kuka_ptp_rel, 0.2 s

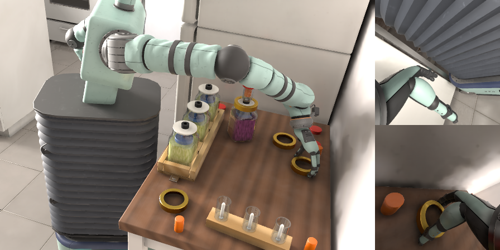R joints 104 53 -117 70 -125 86 -85, 634 -363 833, 0 0 -100, 24 -97 0, 76, tips 13 -7 104, 18 81 105, 4 81 105. L joints -44 24 -6 97 96 -40 -96, 53 285 513, 0 0 -100, -65 76 0, 81, tips 13 10 103, 18 -89 104, 3 -89 105. Torso joints 181. Base. Camera 183 -1212 1521, 9 83 -55, 100 -5 8

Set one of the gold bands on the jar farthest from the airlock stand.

R: GRIP(73.6)
R: SET_thumb({thumb_x 0.0, thumb_y 1.7, thumb_z 0.5})
R: SET_index({index_x -0.2, index_y -2.0, index_z 0.4})
R: SET_middle({middle_x 0.0, middle_y -1.6, middle_z 0.0})
